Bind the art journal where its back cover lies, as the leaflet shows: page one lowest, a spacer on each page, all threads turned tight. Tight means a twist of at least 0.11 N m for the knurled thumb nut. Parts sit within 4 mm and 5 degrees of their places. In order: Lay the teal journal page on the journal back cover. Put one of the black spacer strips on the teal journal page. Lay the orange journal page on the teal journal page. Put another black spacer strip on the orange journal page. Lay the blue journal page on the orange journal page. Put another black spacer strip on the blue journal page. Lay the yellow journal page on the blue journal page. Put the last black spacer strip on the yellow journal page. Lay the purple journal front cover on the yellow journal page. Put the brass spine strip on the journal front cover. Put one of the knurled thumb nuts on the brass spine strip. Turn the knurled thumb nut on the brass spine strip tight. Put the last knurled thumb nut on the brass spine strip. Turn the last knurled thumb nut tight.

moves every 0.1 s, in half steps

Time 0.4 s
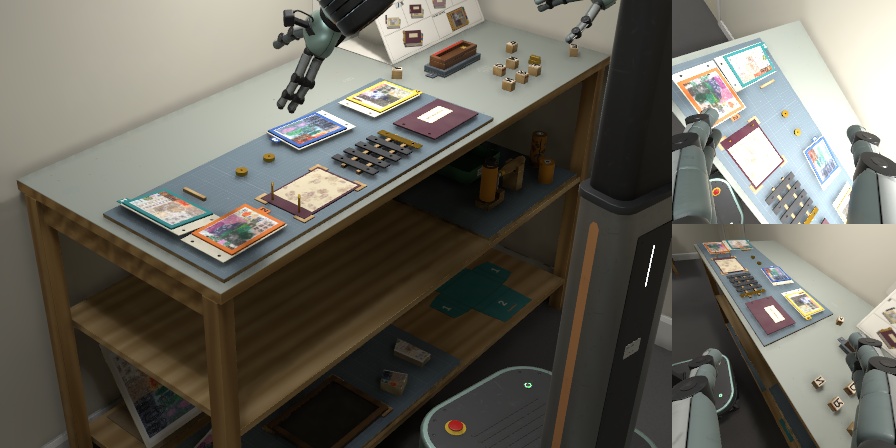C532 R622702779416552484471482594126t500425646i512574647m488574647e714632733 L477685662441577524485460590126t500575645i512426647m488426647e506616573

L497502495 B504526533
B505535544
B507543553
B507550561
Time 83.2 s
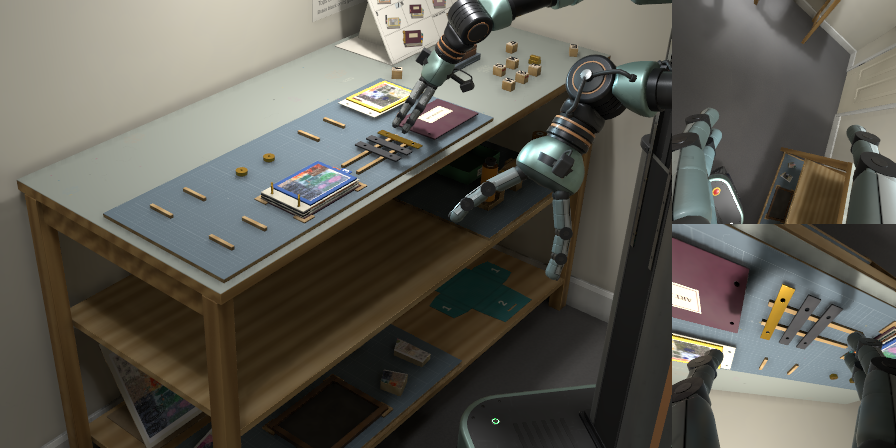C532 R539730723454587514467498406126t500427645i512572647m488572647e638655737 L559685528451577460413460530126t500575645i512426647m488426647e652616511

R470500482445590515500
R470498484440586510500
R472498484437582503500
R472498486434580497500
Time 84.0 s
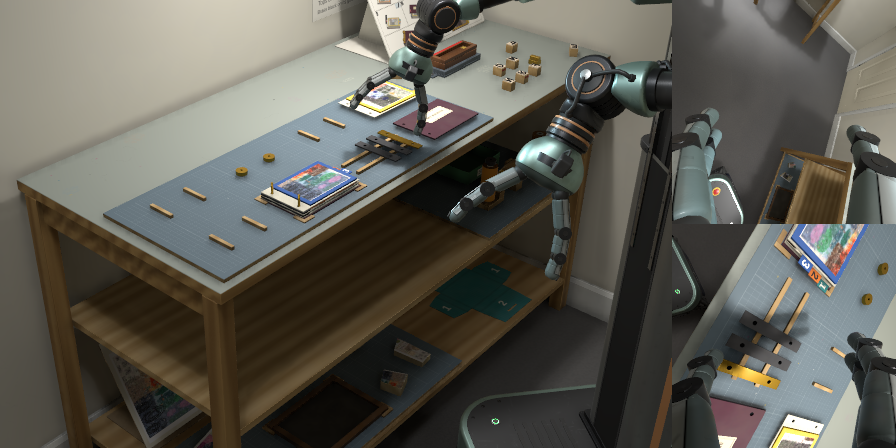C532 R527731715461591484408463517126t500427645i512572647m488572647e623655746 L559685528451577460413460530126t500575645i512426647m488426647e652616511

R479524491433558477500
R483540492442546478500
R489538494460530484500
R495526495477516491500
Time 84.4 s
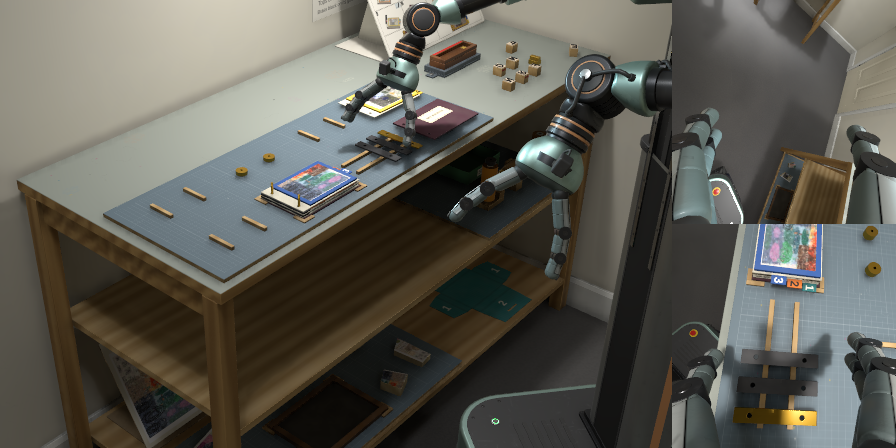C532 R523737713464585461418492556126t500427645i512572647m488572647e616656747 L559685528451577460413460530126t500575645i512426647m488426647e652616511

R500512498
hold
R504500501500500500500
hold
R502502500
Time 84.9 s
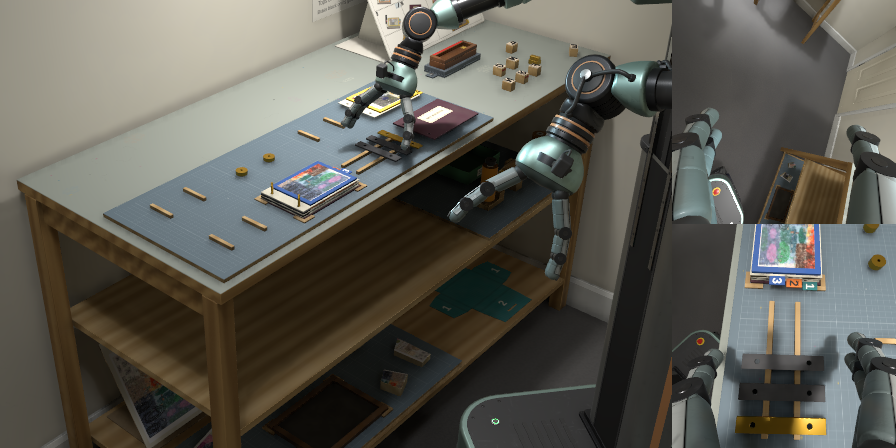C532 R523739713465584458419495559126t500427645i512572647m488572647e615657746 L559685528451577460413460530126t500575645i512426647m488426647e652616511

R504514503
R506528503
R506538503
R504540503
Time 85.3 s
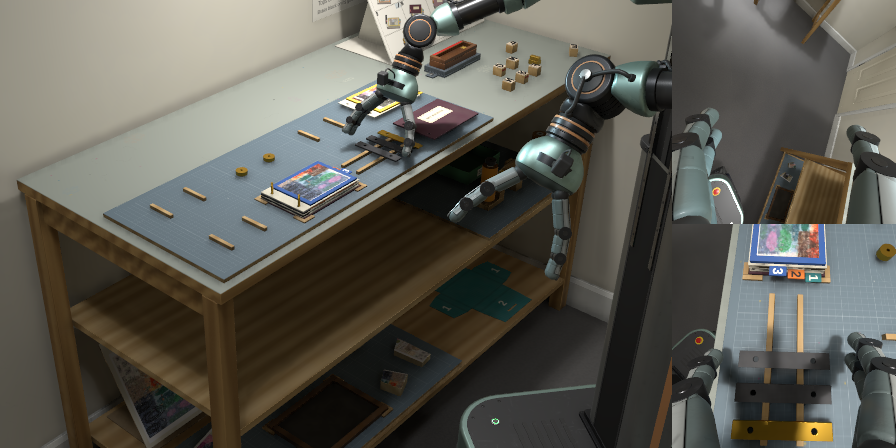C532 R523744713465584458419495559126t500427645i512572647m488572647e614659743 L559685528451577460413460530126t500575645i512426647m488426647e652616511

R502530500
R502518500
R502506500
R502502502
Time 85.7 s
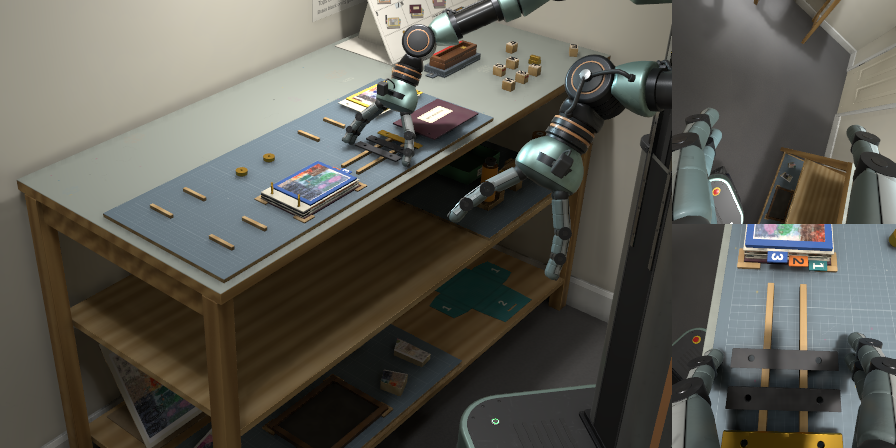C532 R523749713465584458419495559126t500427645i512572647m488572647e613661740 L559685528451577460413460530126t500575645i512426647m488426647e652616511

hold
hold
Rt500505500i500496500m500496500
Rt500513500i500488500m500488500
Ri500488500m500488500
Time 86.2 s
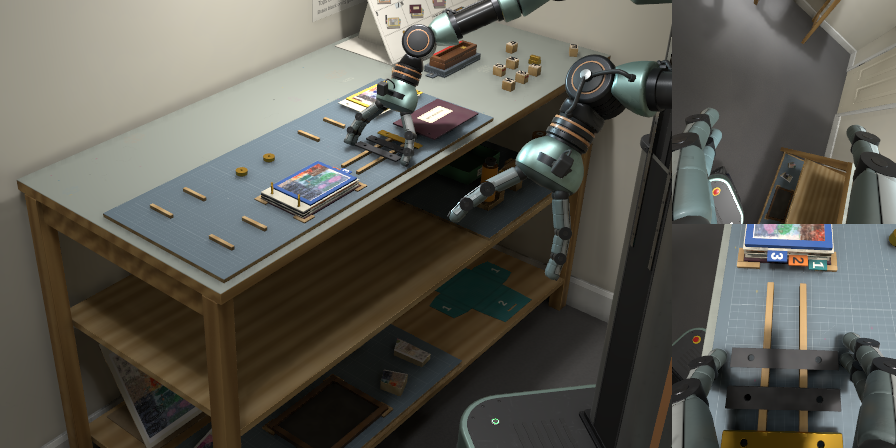C532 R523749714465584458419495559114t500434645i512564647m488565647e613661740 L559685528451577460413460530126t500575645i512426647m488426647e652616511

Rt500511501i500489500m500489500
R502500500i500489500
Rt500497501i500501500m500498500
Rt500501502i500499501m500495502
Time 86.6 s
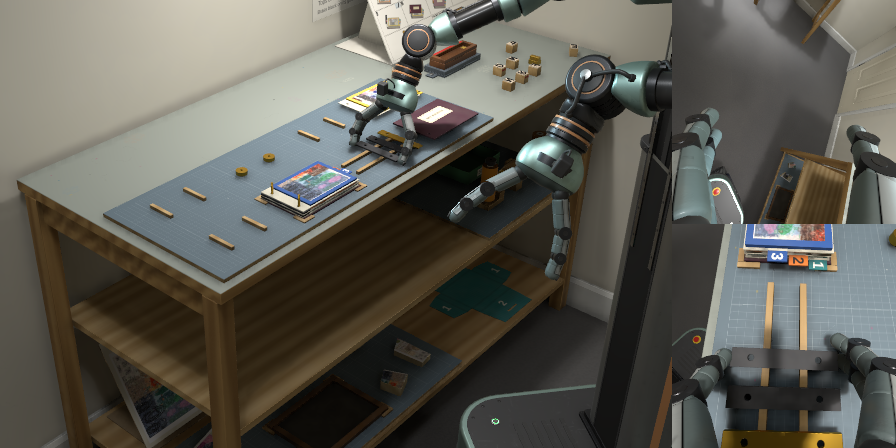C532 R523749714465584458419495559104t500437646i512555647m488562646e613661740 L559685528451577460413460530126t500575645i512426647m488426647e652616511

Rt500506502i500498501m500491502
R502498500t500510502i500494501m500491502
R500490500t500511501i500492500m500488501
R497478495t500512501i500493500
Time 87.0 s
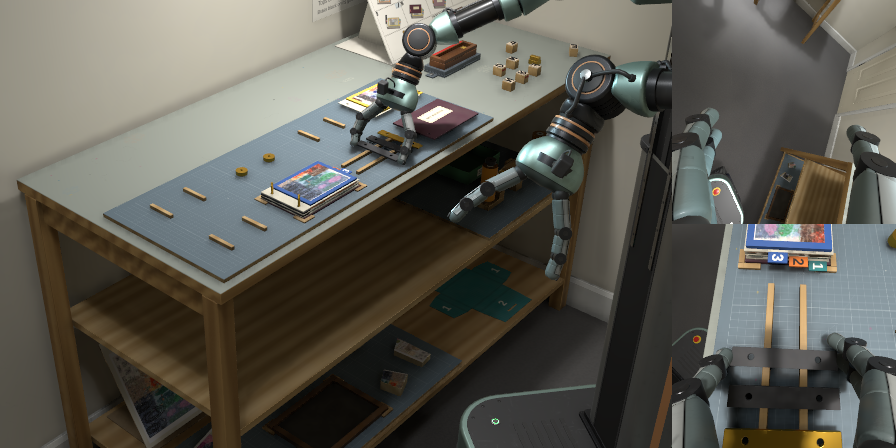C532 R523748713465584458419495559101t500439647i512551648m488561647e613660740 L559685528451577460413460530126t500575645i512426647m488426647e652616511

R486456484m500487501
R474442468t500511501i500496500m500484501
R453448443m500483501
R438470423
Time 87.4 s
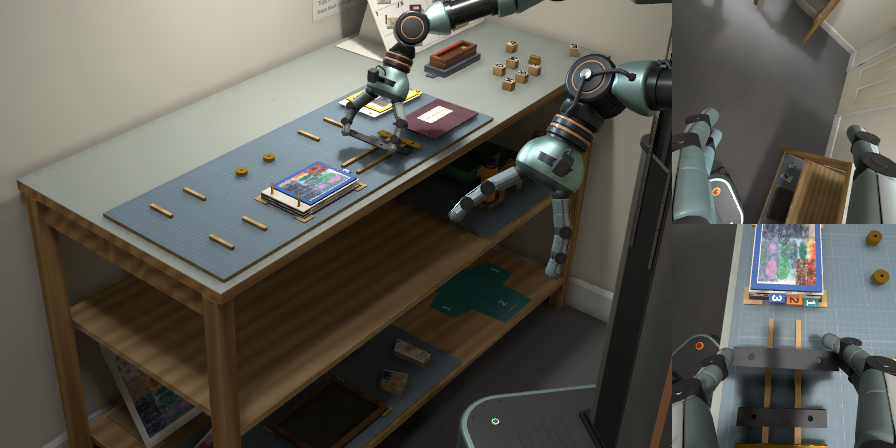C532 R516738705465584458419495559098t500439646i512547648m488562646e612661740 L559685528451577460413460530126t500575645i512426647m488426647e652616511

R426486409
R422494405
R422498405
R422498405
